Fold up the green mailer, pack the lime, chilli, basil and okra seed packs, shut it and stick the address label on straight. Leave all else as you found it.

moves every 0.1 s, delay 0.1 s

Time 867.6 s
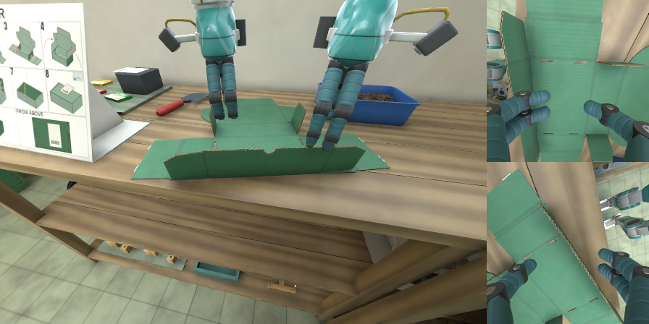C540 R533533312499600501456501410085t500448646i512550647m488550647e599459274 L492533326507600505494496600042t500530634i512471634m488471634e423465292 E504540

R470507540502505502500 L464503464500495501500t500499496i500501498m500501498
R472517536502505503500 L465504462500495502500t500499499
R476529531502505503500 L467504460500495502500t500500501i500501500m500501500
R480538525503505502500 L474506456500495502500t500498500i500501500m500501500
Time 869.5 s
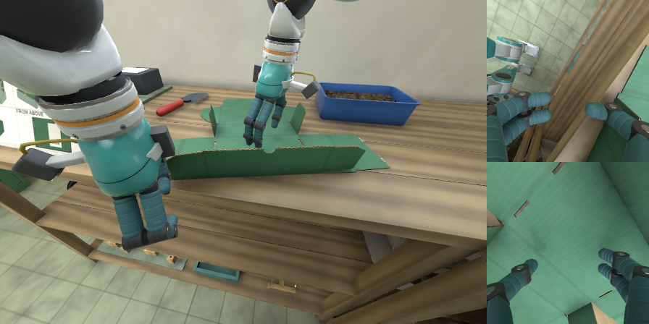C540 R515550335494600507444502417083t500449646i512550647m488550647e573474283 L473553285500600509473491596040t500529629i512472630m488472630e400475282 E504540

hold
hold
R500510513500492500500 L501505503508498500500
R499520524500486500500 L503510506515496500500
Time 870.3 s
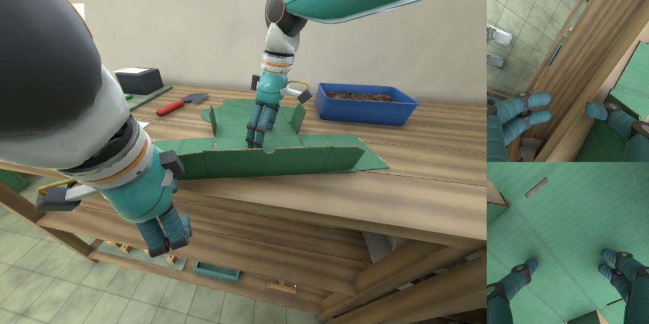C540 R514556342492600505456501410085t500449646i512552645m488550647e565479283 L475558289499593536467466588040t500529629i512472630m488472630e404482283 E504540

Ri500497502 L505511509517496499500
Rt500499500i500496502 L504509510517496499500
L501506513511498500500
Ri500495503 L498502517503500500500
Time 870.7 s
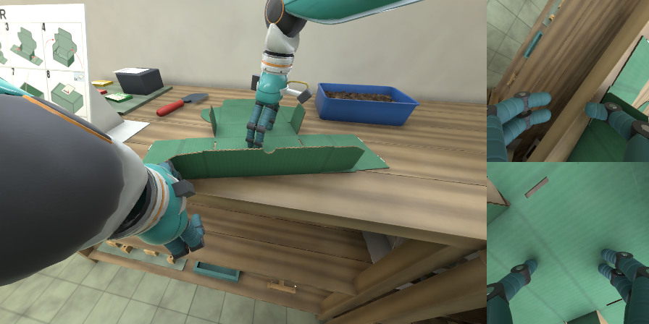C540 R514556342493600505456501410085t500449645i512552645m488550647e564479283 L476562293497582557462446575040t500529629i512472630m488472630e410491283 E504540

L496498520498500500500
Ri500495503 L497495520495500500500
L500493520492500500500
Ri500494503 L503493520490500499500
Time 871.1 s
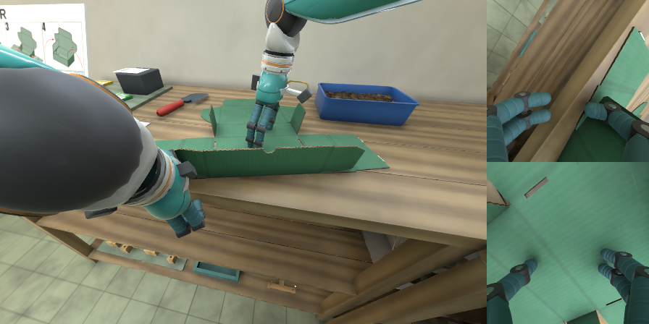C540 R515556342492600504456500410085t500449645i512552646m488550647e564479284 L475561300496584554462449577039t500529629i512472630m488472630e408488283 E504540

L505492518490500499500
L508491517491499499500m500505500
Rt500501500 L510491517491499499500m500510499
L511491517492499498500m500514497
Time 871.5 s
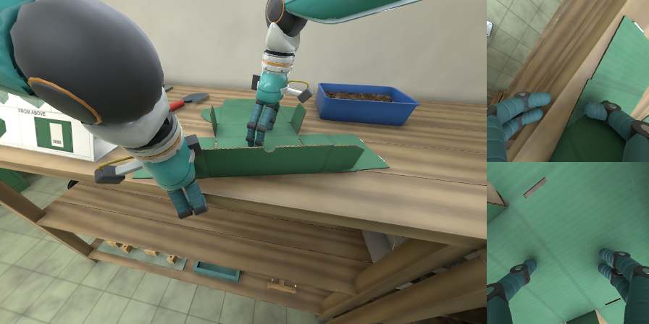C540 R515556342492600504456500410085t500448646i512550646m488550647e565479284 L476559304496592539463463585045t500529629i512472630m488460633e407482285 E504540

L509493516496498498500m500519496
Lt500501500m500524494
Lm500527493
Ri500495502 Lt500501501i500502500m500529492
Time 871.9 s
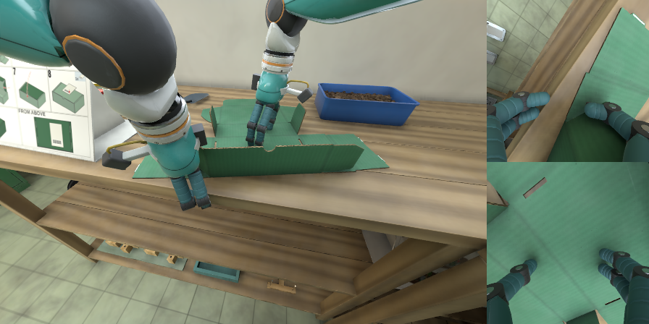C540 R515556342492600504456500410085t500449645i512550647m488550647e565479284 L477558305497595531464470588048t500529629i512471631m488456634e408480286 E504540

L506495513m500532490
L505494511501497498500i500502500m500534488
L501490506496497497500m500536487
L498487505492497498500m500536485
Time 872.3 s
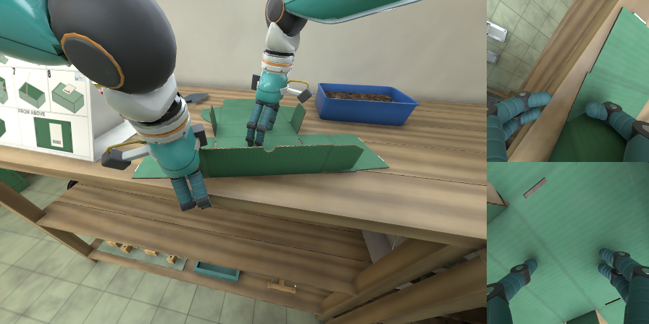C540 R515556342492600504456500410084t500449645i512550647m488550647e564479284 L478558304497595530465471589046t500530630i512472631m488460634e408479286 E504540

L503488512491496499500t500500499m500535483
R501512500502500499500 L510494512488498499500i500499500m500499500
Ri500493502 L515493513488499499500m500484508
Ri500493502 L517491512488500499500m500480510
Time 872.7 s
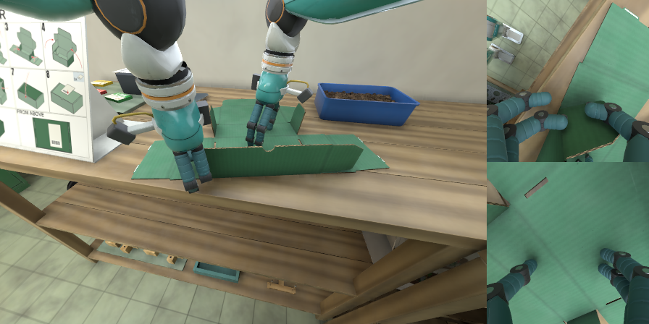C540 R514556342492600503456500410085t500449645i512551647m488550647e564479283 L479554307498598517462483591029t500529629i512473631m488493620e409476286 E504540

Ri500493502 L520490509489500498500m500483507
L522491507491500499500m500486505
Ri500496502 L522496505m500495502e522498508
Ri500497502e503501500 L524499503499498500500m500500501e523499507
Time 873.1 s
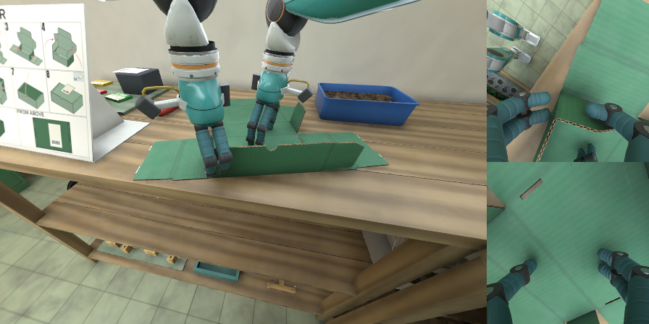C540 R515556342492600503456499410084t500448645i512548647m488550647e564479283 L487550310500600500461499592041t500530629i512472631m488470631e416475289 E504540

Rt500501500 L524500501500491500500m500502499
L522500500500483500500
Rt500501500i500498502 L518501498500481500500t500499501
L515500498500481500500m500501500
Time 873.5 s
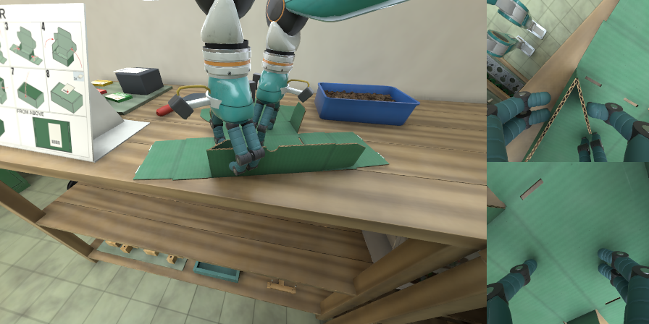C540 R515555342492600503456499410084t500449645i512548647m488550647e564478284 L497550310499600500446500584041t500530629i512472631m488471631e425475292 E504540

L512500497500480500500t500498500m500501500
Ri500499502 L509500496500480500500
L508501496500481500500
Rt500501500i500499501 L507501497500481500500m500501500
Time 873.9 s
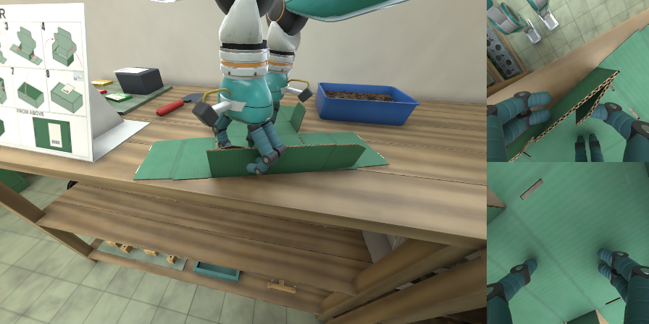C540 R515555342492600503456499410084t500449645i512549647m488550647e564478284 L502550308500600500426500568041t500530630i512472631m488471631e430477292 E504540

L506501497500481500500
Ri500500501 L504500498500485500500
R499512500t500501501 L500500501500500500500t500498499
L497501503500512500500t500496499m500502499
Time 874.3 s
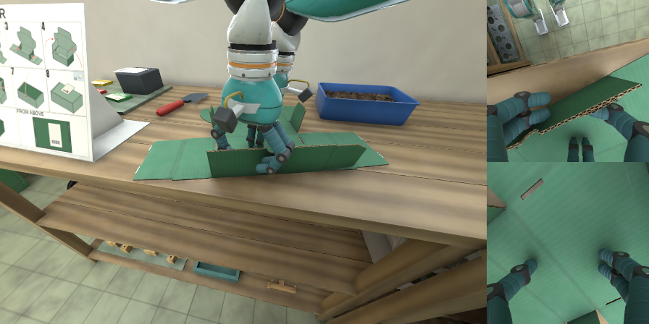C540 R515556342492600503456500410084t500449645i512549646m488550647e564478284 L504550306500600500412500547043t500532630i512472631m488471631e432478292 E504540

L494501505500518500500t500496499e496494500
L492501506499519500500t500497499m500503499
L491500506499519500500
Ri500499502 L490501506500519500500
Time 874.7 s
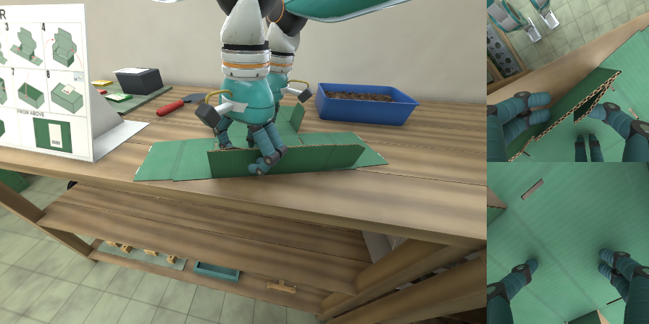C540 R515556342493600504456500410083t500450646i512550646m488550647e564478284 L502550308499600500427500568038t500528629i512472631m488472631e430477292 E504540

L488501506500520500500m500502499
Rt500499500 L485501505500520500500t500501500
L481501504500519500500
L478500504499516500500m500502499
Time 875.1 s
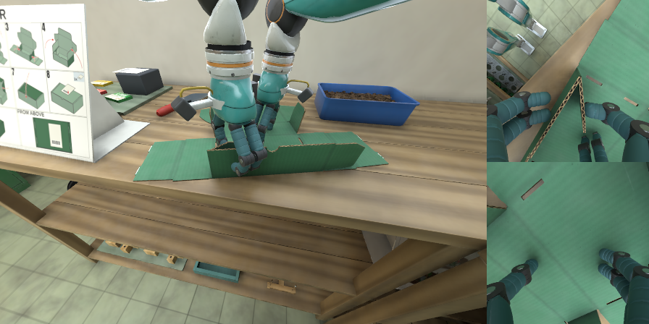C540 R515556342493600504456500410083t500450646i512550646m488550647e564478284 L496550310499600501450499587038t500527629i512472631m488472631e426476292 E504540

Rt500499499 L476500503499510500500t500501501
L477500501
L479497498
Rt500499500 L484495497
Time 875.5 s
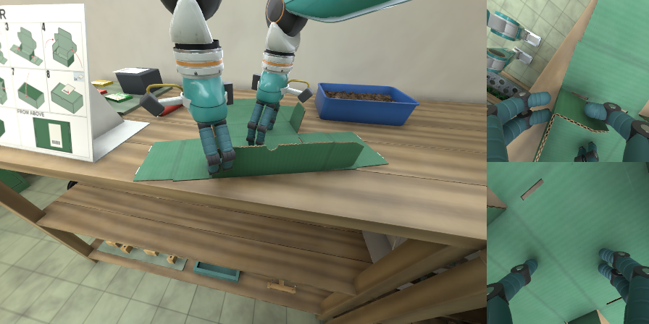C540 R515556342492600503456500410084t500449645i512550646m488550647e564478284 L486550310499600500462500592039t500529630i512472631m488473630e417475290 E504540

L491497498m500501500
Rt500499500i500500502 Lm500500501
Lm500499501
hold
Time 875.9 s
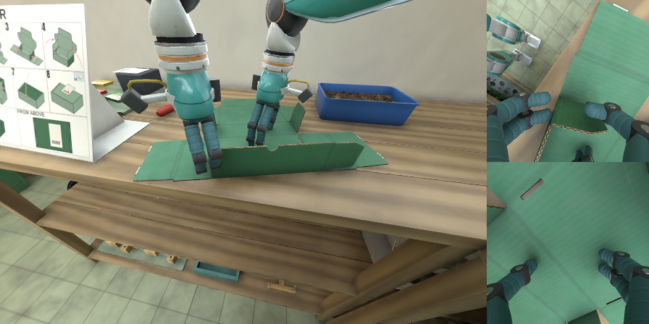C540 R515556342492600503456500410084t500449645i512550646m488550647e564479284 L483548309499600500461500592039t500529630i512472631m488473630e413473288 E504540

Lm500499500
L500501501
hold
Rt500498501 L500502502
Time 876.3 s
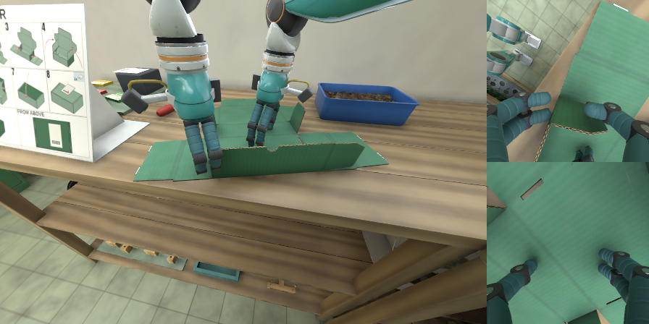C540 R515556342492600503456500410084t500449645i512550646m488550647e564479284 L483548309499600500461500592039t500529630i512472631m488472631e413473288 E504540

hold
L500501501
hold
Rt500501500i500499501m500499500
R502497500t500509495i500490494m500490495 L497499497
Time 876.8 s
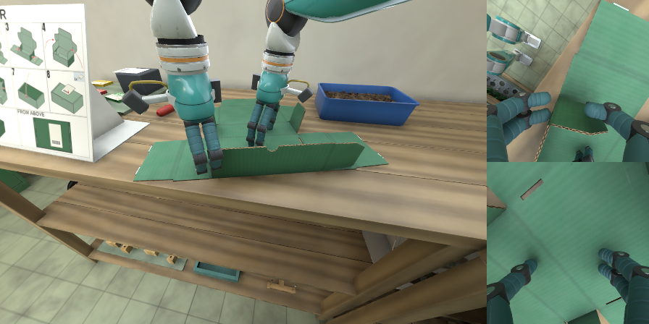C540 R515556342493600504456500410084t500449646i512549647m488550647e564478284 L483549309499600500461500592040t500529630i512472631m488472631e413474289 E504540

R505475500503501500500t500512492i500488492m500489493 L494495491t500502500i500499500m500499500
R507454501504503501500t500510492i500488488m500487488 L494479492t500507504i500490508m500490508e490484498
R509447499503505503500t500508491i500488488m500488487 L497462496t500512511i500487514m500487514e493475499
R517462488502507503500t500511490i500491491m500490490 L506463508500499500500t500520515i500481514m500481514e504479502
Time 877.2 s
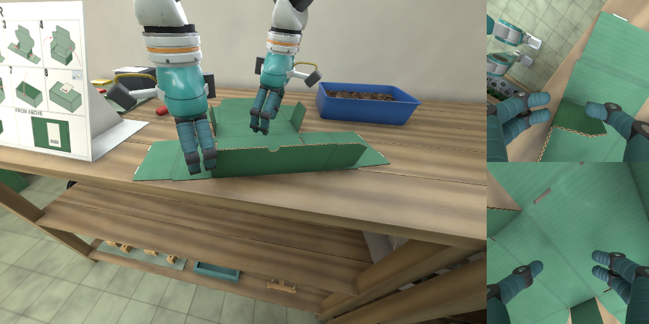C540 R516545342492599507455502411061t500460639i512537639m488538640e571472284 L481544306499600500461499592043t500531630i512470632m488470632e410470287 E504540

R526479476502507503500t500511496i500498501m500498501 L517476523500498499500e518489507
R533493467501507504500t500496503i500503501m500504502 L526490535500496499500i500492504m500492504e529498510
R536501463501507504500t500496502i500498499m500498499 L531500540501495499500i500497501e536504511
R535502462501507504500t500497496i500498496m500498496 L532503541502494498500t500501500
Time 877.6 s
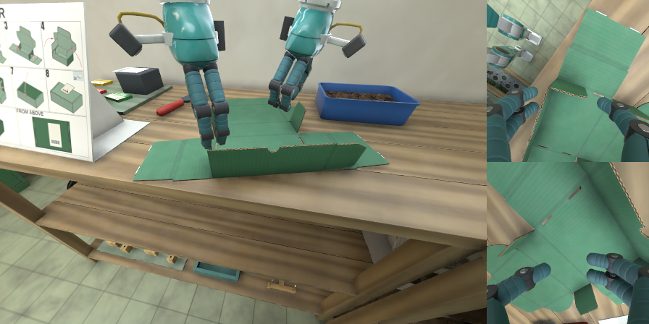C540 R526534333488599511445503416045t500470633i512532634m488532634e590464279 L487533315501600501458500591082t500550646i512451646m488451646e416464290 E504540

R534503462501506503500t500504494m500497497e545494471 L531506540503494498500
R532504461501506503500t500505496i500498499m500498499e542493468 L529514538503494498500
R531506460501507503500t500503499i500497499m500497499e540494466 L527525534503494497500
R529508458501507503500t500508498i500492497m500492497 L522537527502494497500
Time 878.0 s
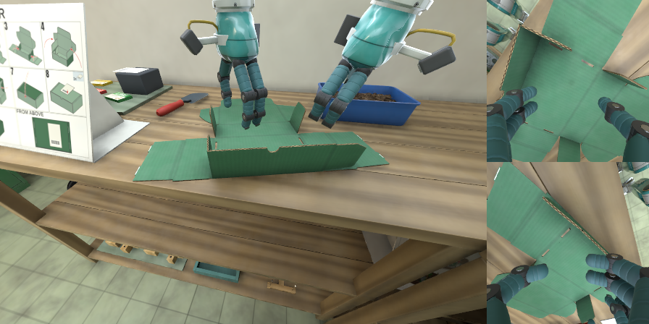C540 R539534319485598515438503421045t500468630i512529630m488529631e611462266 L499534330503600503451498587083t500551646i512450647m488450647e434467293 E504540

R525509457502506504500t500501500i500499500m500499500 L518541522503494498500
R517519467502506504500i500502501 L511530514503495499500
R509535482501507503500t500498501 L504515506
R501546497501505502500
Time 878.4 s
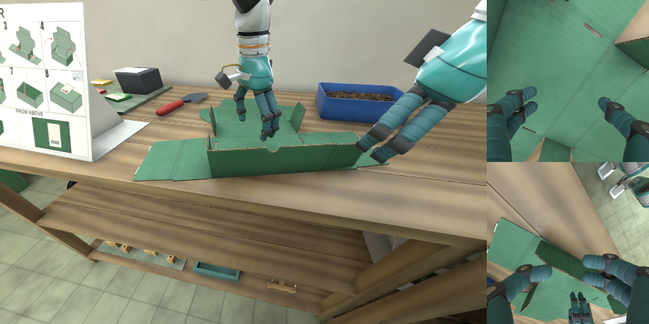C540 R551539300480596521430501429037t500472629i512526630m488526630e624462251 L508549341505600506443498582083t500551646i512450647m488450647e447477292 E504540

R496548506500502501500m500501500
R496534507500501501500
R499514503
R500503500 L500500499
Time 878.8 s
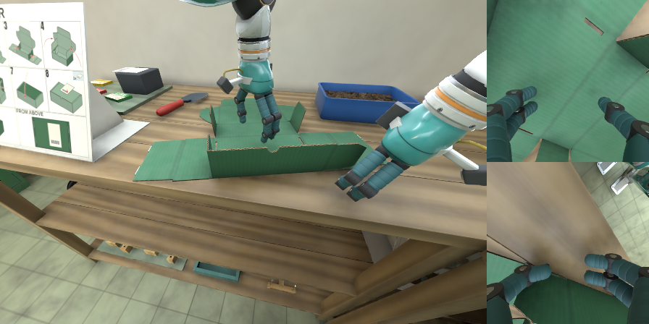C540 R551556300479595522426500432040t500471630i512528631m488527631e623472253 L508550342505600507443497582083t500551646i512450647m488450647e447477292 E504540

hold
hold
hold
hold
